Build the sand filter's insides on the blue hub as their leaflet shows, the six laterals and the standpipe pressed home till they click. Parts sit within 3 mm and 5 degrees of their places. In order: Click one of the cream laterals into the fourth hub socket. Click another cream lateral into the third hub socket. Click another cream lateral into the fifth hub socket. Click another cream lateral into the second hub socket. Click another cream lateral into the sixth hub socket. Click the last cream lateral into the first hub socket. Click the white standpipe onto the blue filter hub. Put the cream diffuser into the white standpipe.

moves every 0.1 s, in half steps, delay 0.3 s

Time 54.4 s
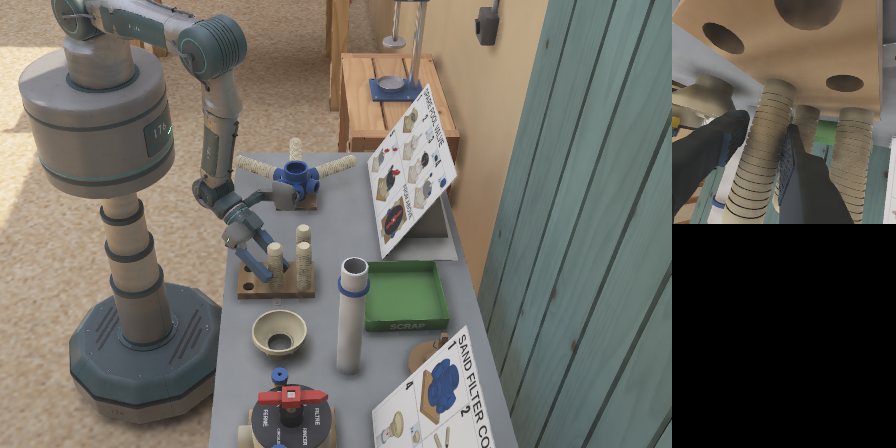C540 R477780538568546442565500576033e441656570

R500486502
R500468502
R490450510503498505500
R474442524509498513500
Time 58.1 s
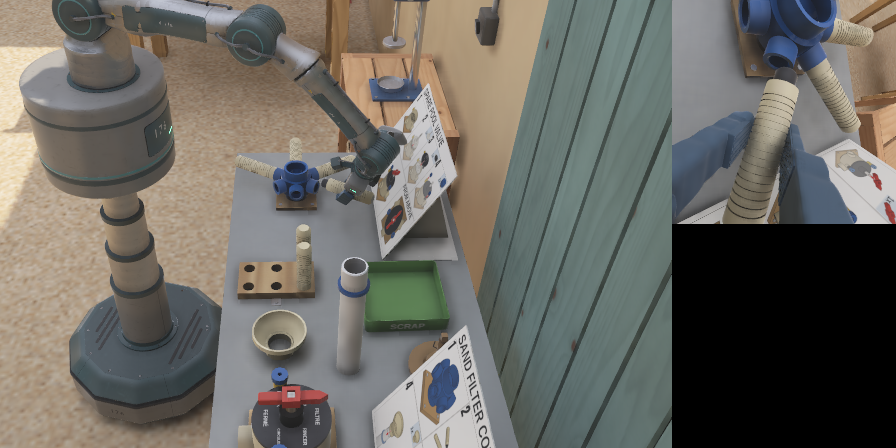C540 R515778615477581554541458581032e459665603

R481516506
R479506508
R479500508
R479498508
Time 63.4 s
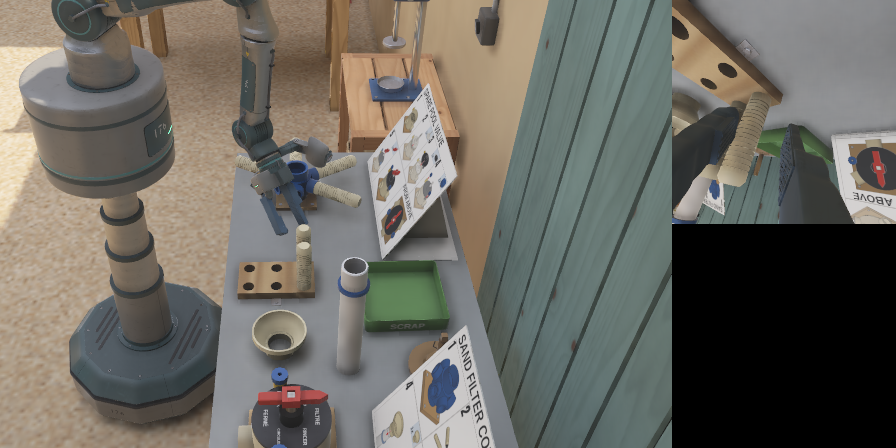C540 R486773568550566444574500567047e455635604

R499498494495502495500
hold
hold
hold
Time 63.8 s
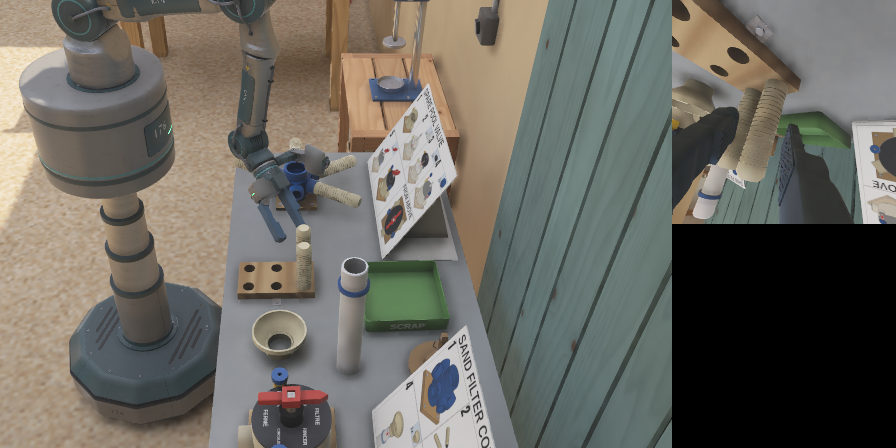C540 R486772563553556437577500564047e456641603

R508506490
R516516478
R524526467
R525528464
R521524465
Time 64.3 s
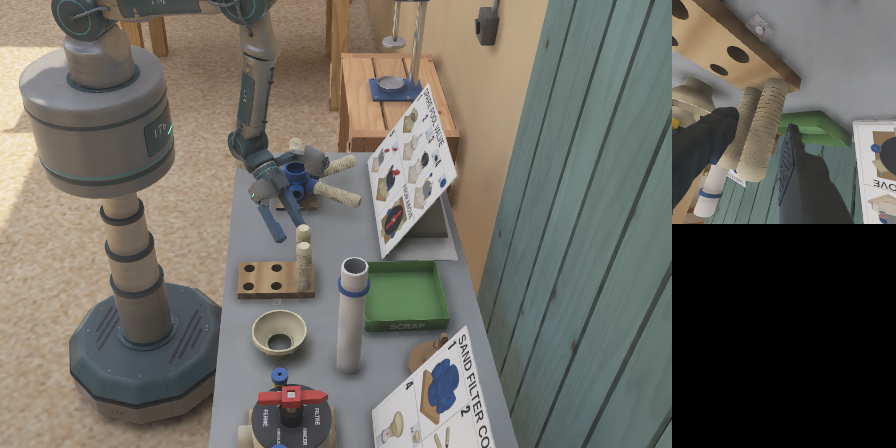C540 R488773562554556436576500564047e456643602

R513518473
R505508485
hold
hold
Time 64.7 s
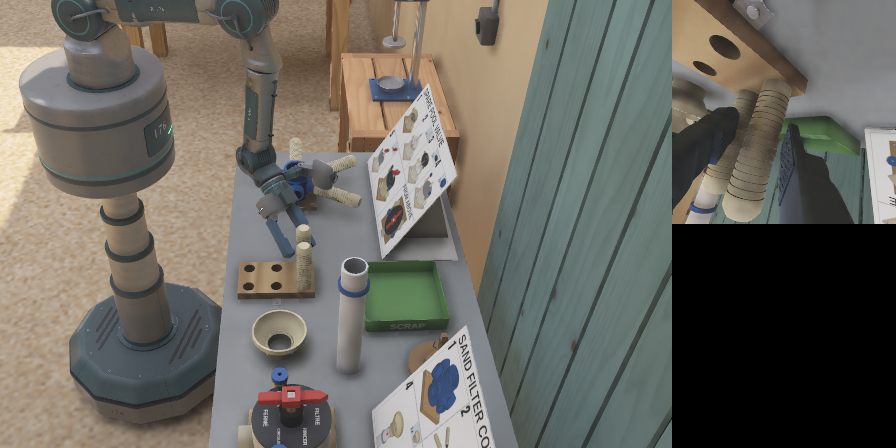C540 R492779555553556436577500564047e455649597

R498496502500500500460
R498498502500500500460
R498498502500500500460
R498498502500500500467
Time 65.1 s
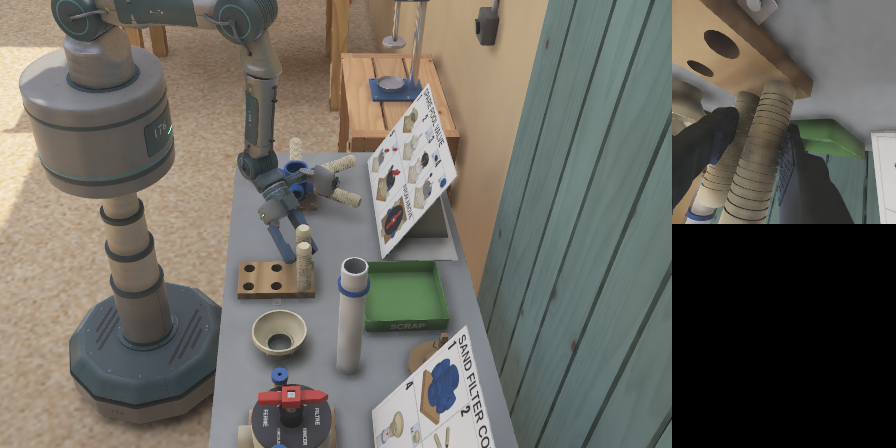C540 R493780553553556437577500564047e455649596

R498494502
R498476502
R498458502
R489450508510504498500
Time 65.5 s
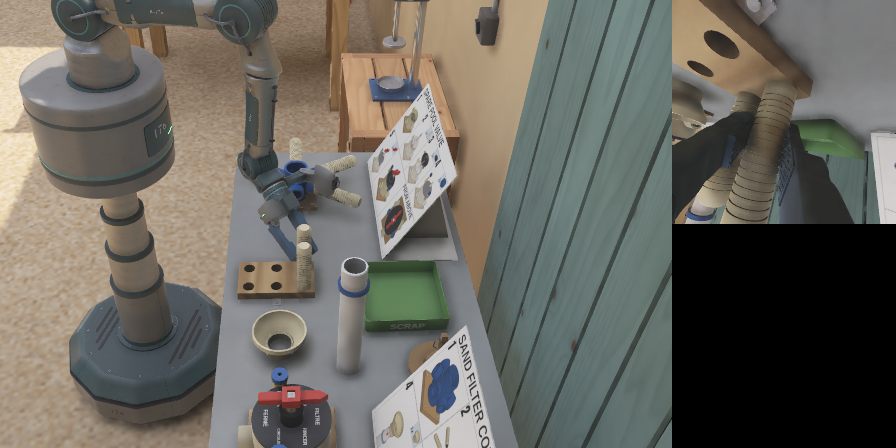C540 R493780553553556437577500564032e455649596

R479454517521510494500
R472470522529516492500
R468486525533518491500
R467500527533520493500
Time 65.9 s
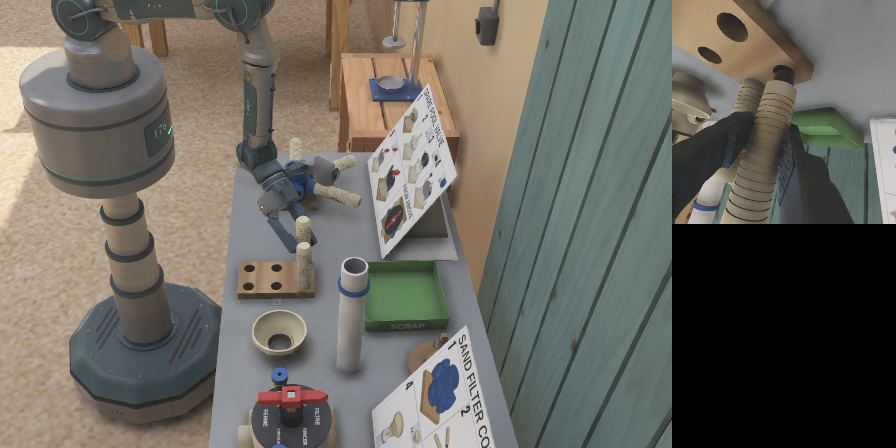C540 R491772555553559439578494562032e453639597

R465504530535520493500
R466506532535520493500
R466506532535520491500
R468508531533520493500
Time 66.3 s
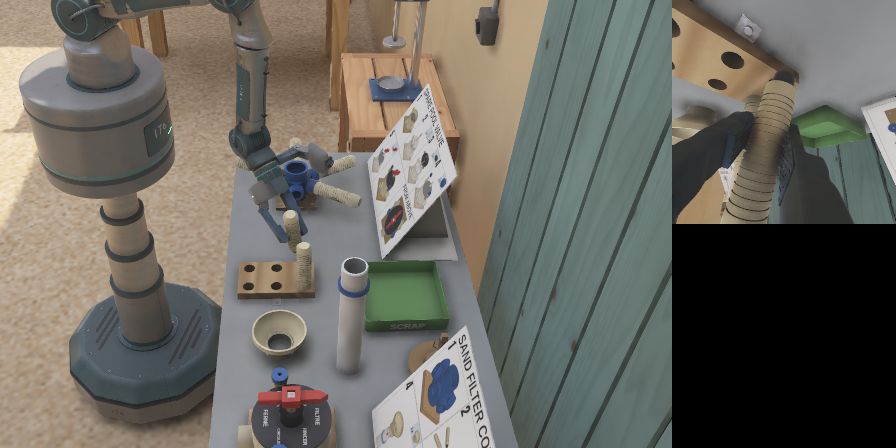C540 R485771560549569447585477547032e450631596

R468508531533520493500
R468508533533520493500
R466508533535520493500
R468508533536522495500
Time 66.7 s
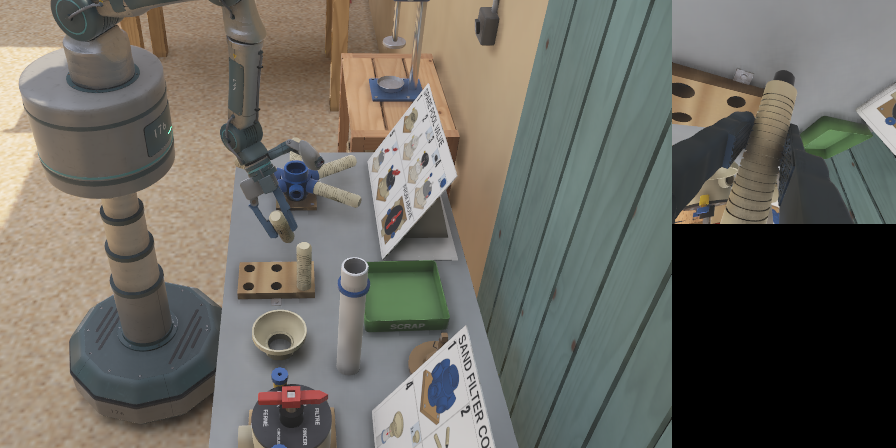C540 R479773566546578458589463527032e448628594

R468508533534522495500
R470508535534522495500
R469508537534522497500
R471508537534522497500
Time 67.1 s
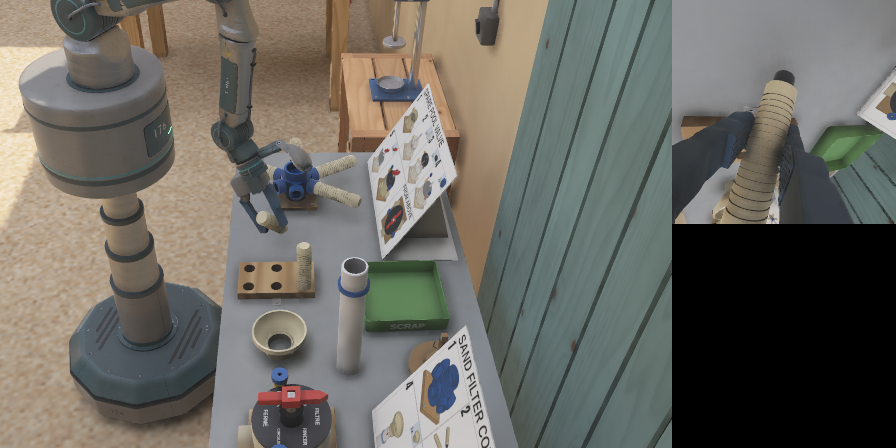C540 R472775573544585471589455503032e446625592

R471508537532522498500
R473508536532522498500
R473506536534524497500
R473504536534524497500
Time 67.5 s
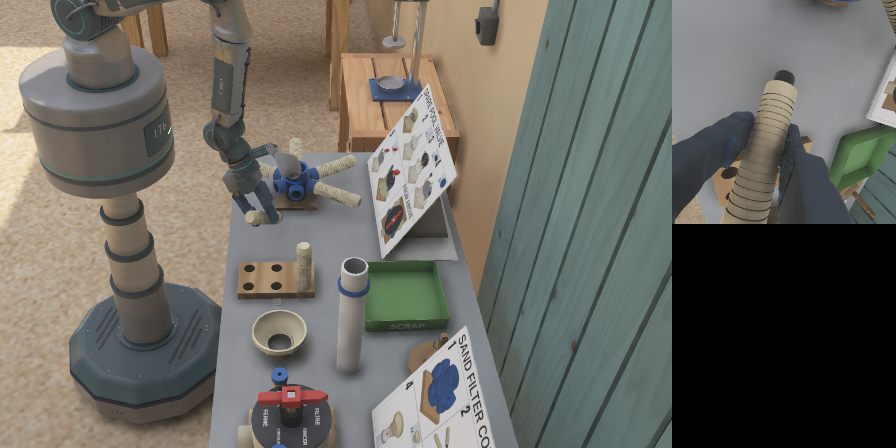C540 R467777580543589484586454478032e444625588

R473504536535524499500
R475504538533522499500
R475504538533522499500
R475504538533524499500
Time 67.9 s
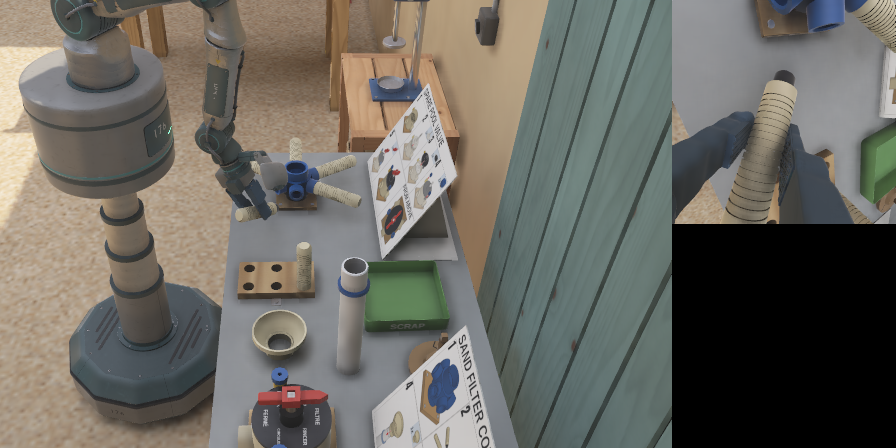C540 R462779587543590498580461454032e442626584

R477502535535524499500
R479502535535522501500
R480500533535522501500
R480500533533522501500
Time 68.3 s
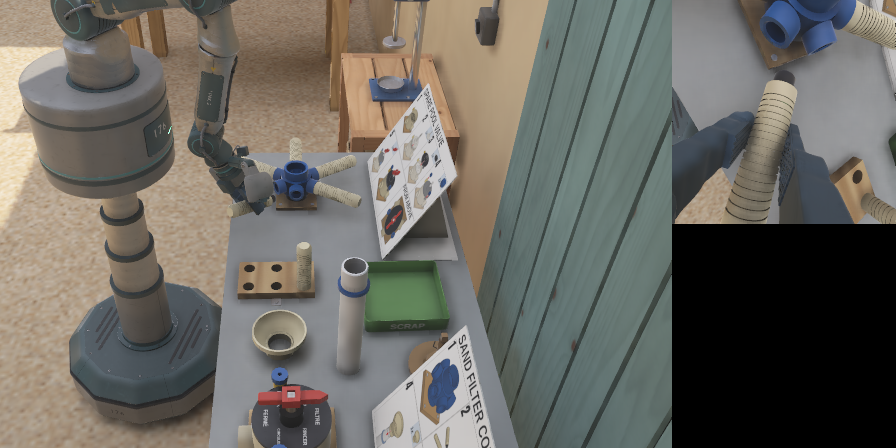C540 R457780594544589511570474434032e440628580

R482498532533520501500
R485498528527516501500
R490498520520512500500
R493498514510508500500
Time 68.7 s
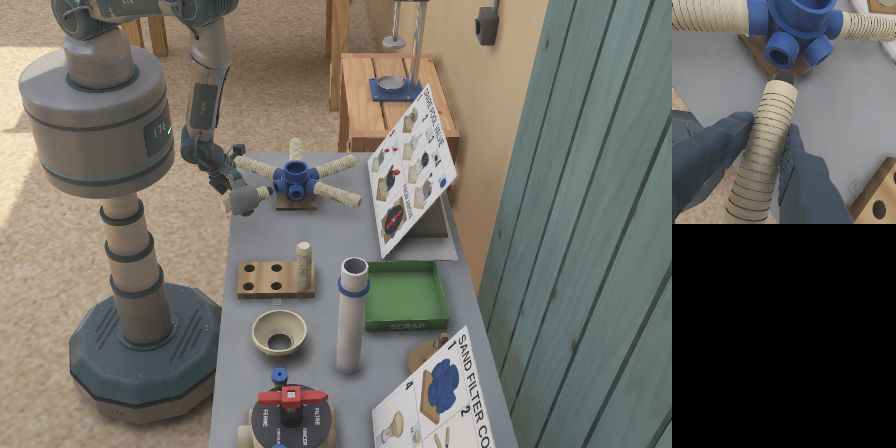C540 R454780600546585525559492420032e437632574

hold
R498498502500500500500
hold
hold
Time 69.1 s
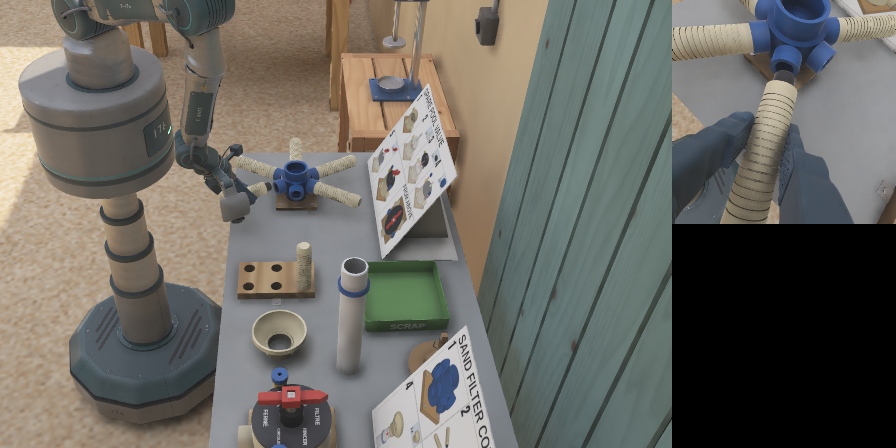C540 R452780603547583530554500416032e436634572

R503510505
R506522511
R511524516
R515514515500500498500
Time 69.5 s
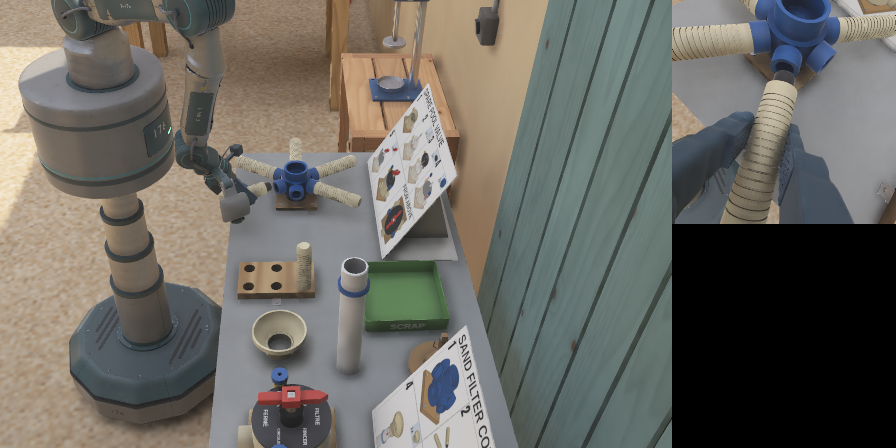C540 R452781603547583530554500416032e437635572

R515504513
R513500514
R515498513
R517498515
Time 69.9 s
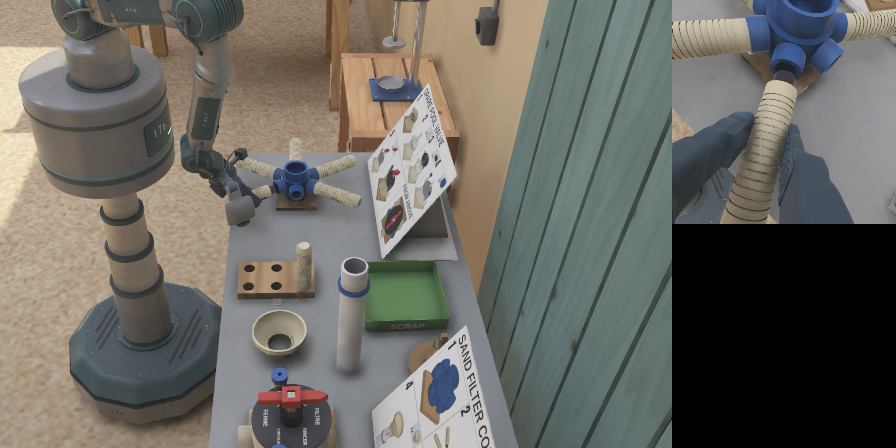C540 R456785606548583530554499416032e440639575

R517498515
R519498514500500500500
R517496513
R519496512
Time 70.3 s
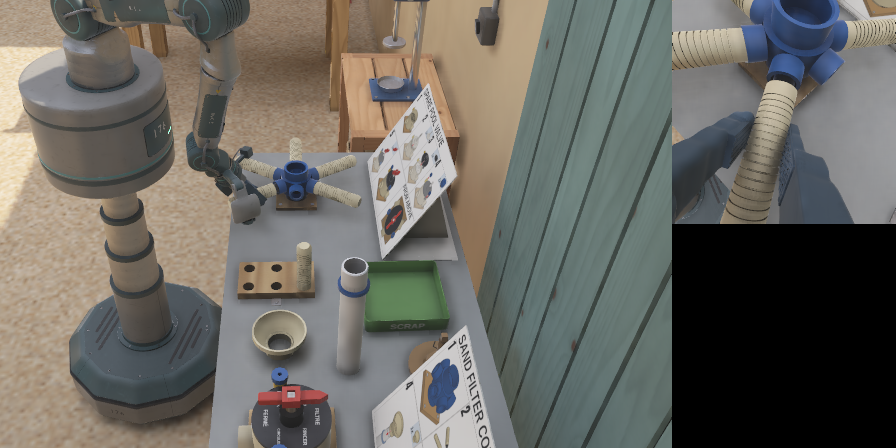C540 R459785608548583530554499416032e443639579

R519498514
R517498511
R512498508
R505498503
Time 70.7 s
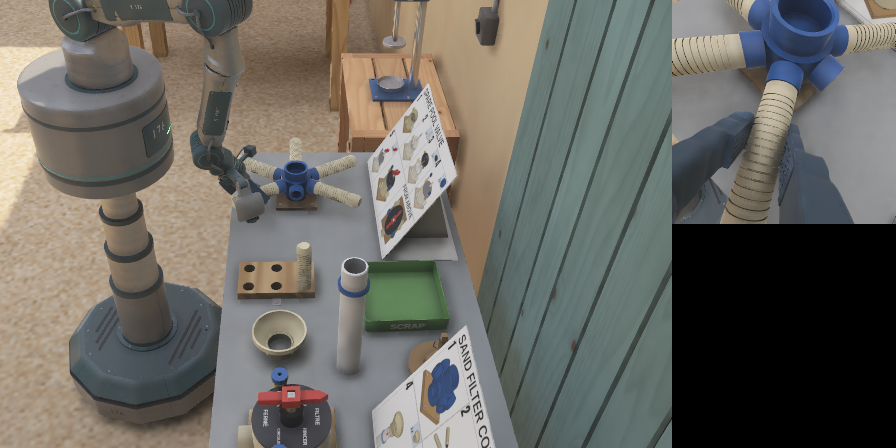C540 R460785609547583531555500416032e445638581

R500498498
R495498497
R493498497
hold
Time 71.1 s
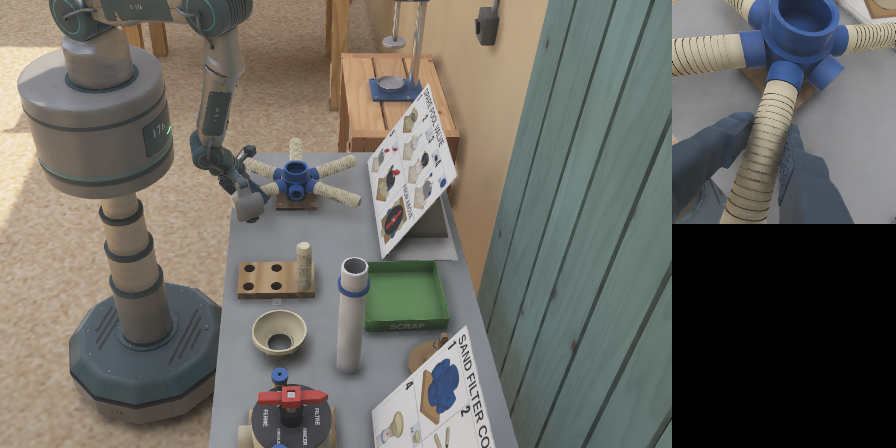C540 R460785609547583531555500416032e444638580

hold
R498498498
R500498500500500500520
hold
R500498500
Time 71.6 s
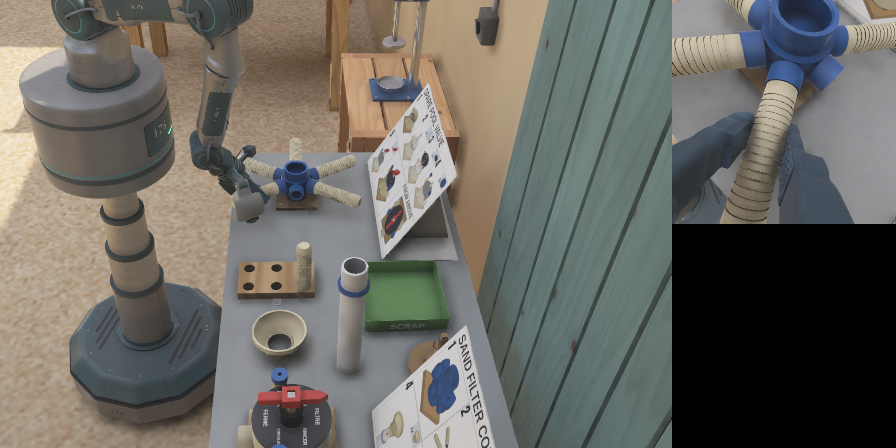C540 R460785609547583530555500416032e444638580

hold
hold
R500492500
R499486496
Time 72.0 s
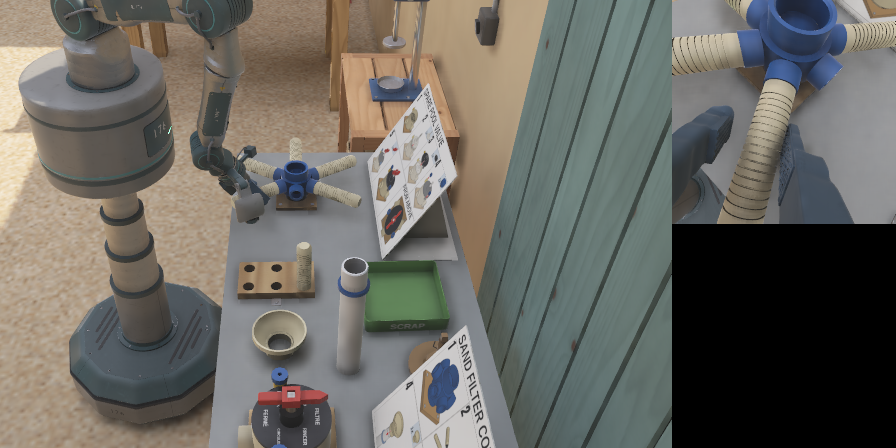C540 R460785608547583531555500416052e444638580

R498470492
R498456490498498500500
R499440486491492498500
R503434483481486496500
R504438479474482495500
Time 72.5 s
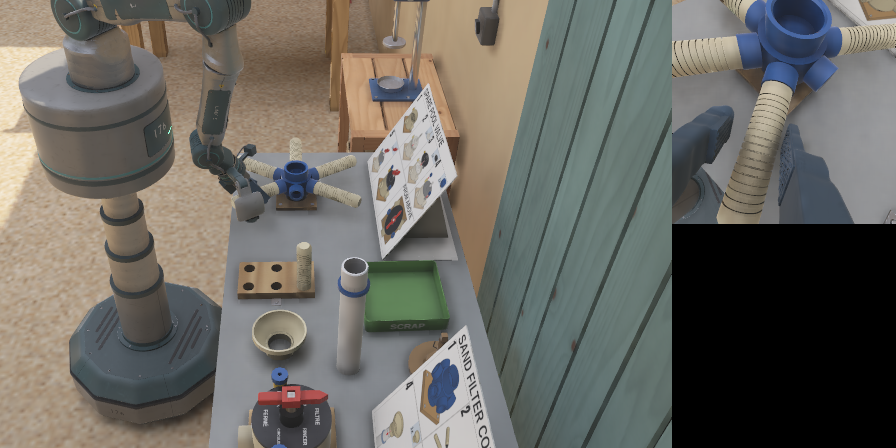C540 R460781607547583530555500416052e442633579

R505450476470478494500
R509462472468476494500
R510472469466474495500
R512480469466474495500
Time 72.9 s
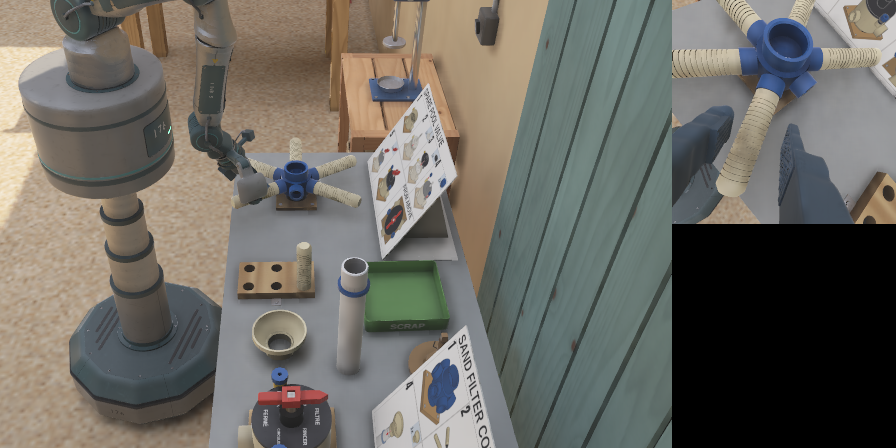C540 R461769603546585524563487423052e437618584

R512486467468476494500
R513490465469476496500
R513494463469476496500
R513500463469474496500
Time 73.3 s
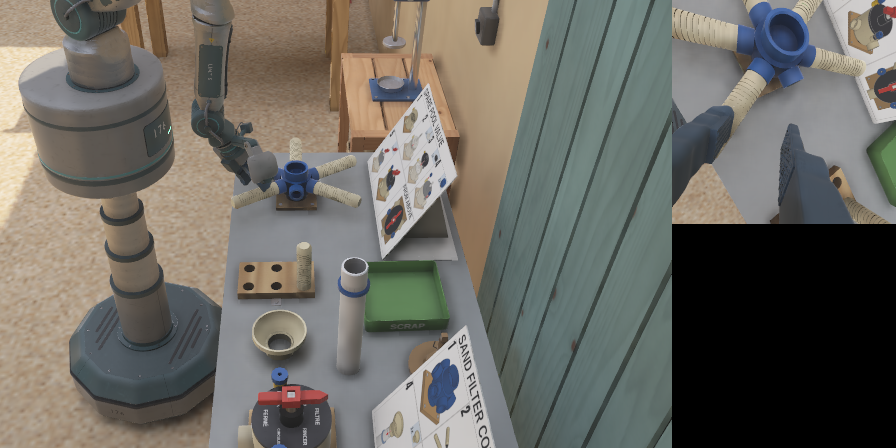C540 R463765596546588512574469441052e436613587

R513502463469474496500
R512504461467476497500
R513504463467476499500
R515506462467476499500
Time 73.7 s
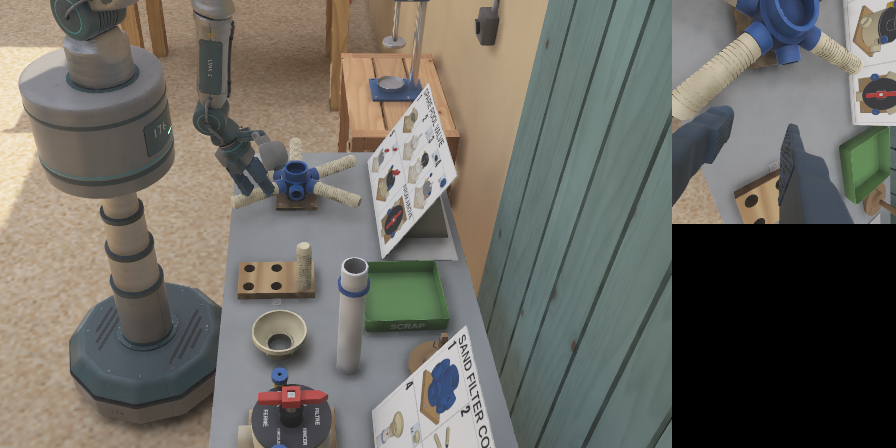C540 R466764589548588502582456463052e436613587

R517506462467476499500
R515506462467476499500
R515506462467476499500
R515506462465476499500
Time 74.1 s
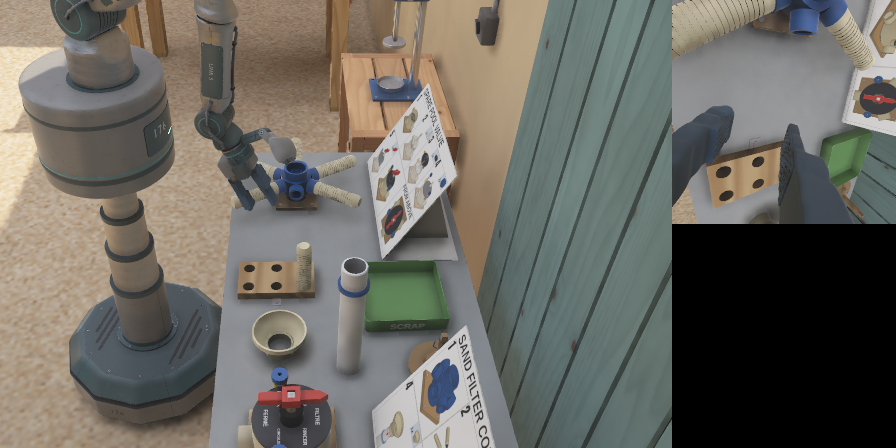C540 R469766580550586490586450489052e437615587

R515506462465476499495
R515508464465478501500
R517506464465478501500
R518506466465478501500
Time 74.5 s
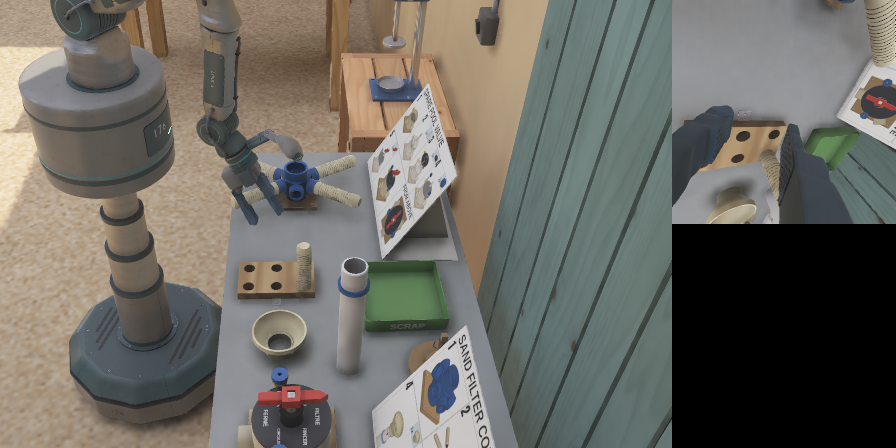C540 R472767572553583479585450515052e439620585

R516504466465478501500
R516506466465480501500
R518504466466480503500
R518506468466478503500
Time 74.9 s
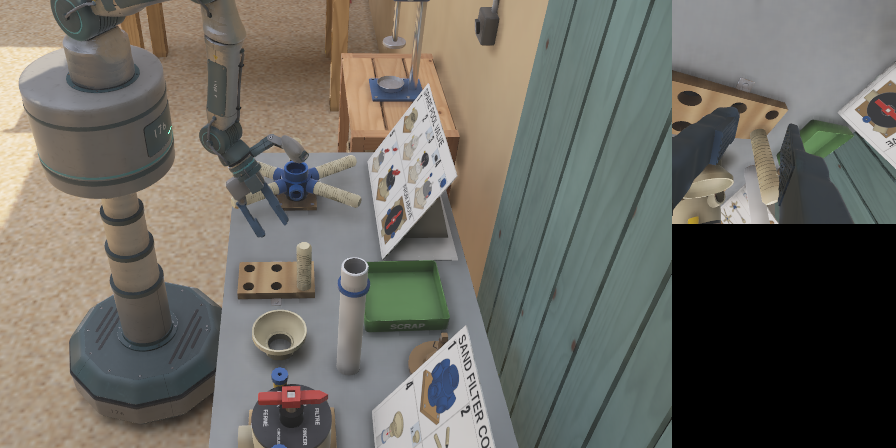C540 R476769565556577469581457540047e441625584

R518504468465478501500
R516504470464480501500
R518502470464480503500
R517502472464480503500
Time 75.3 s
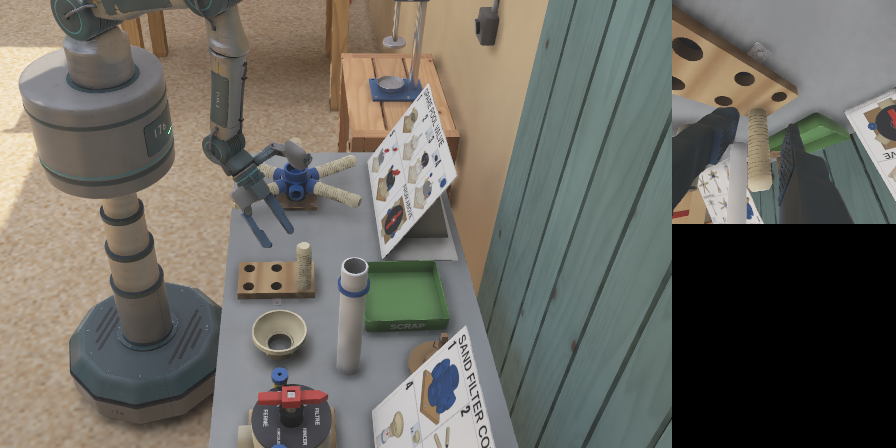C540 R480771558560570461574471561047e443632582

R517502472468482502500
R514502479472486502500
R509500486480490502500
R505498493488494500500
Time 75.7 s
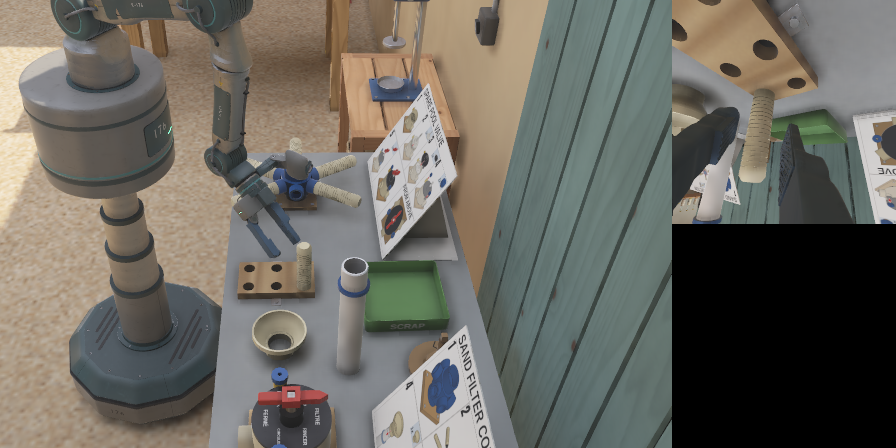C540 R483772551565560453564490576047e444639580

hold
hold
hold
R507508494
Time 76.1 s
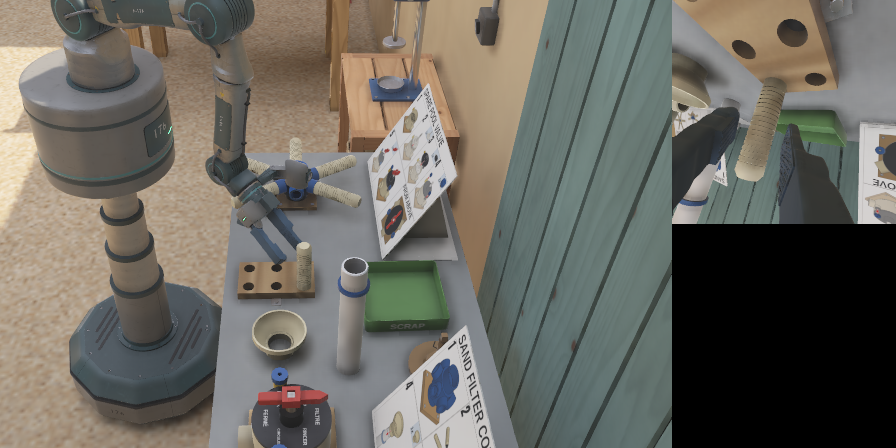C540 R485772548567555451559500581047e444642579

R519518484
R529526474
R531526471
R525524472
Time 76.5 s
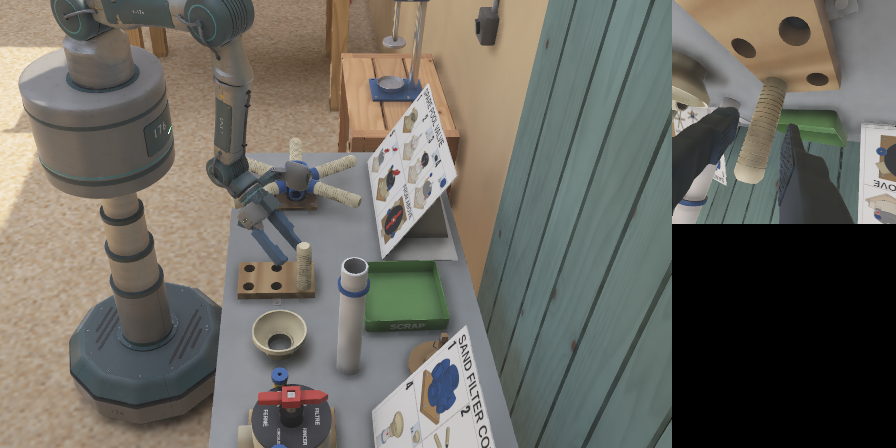C540 R487775546567555451559500581047e445644578

R518516478
R510506488
hold
hold
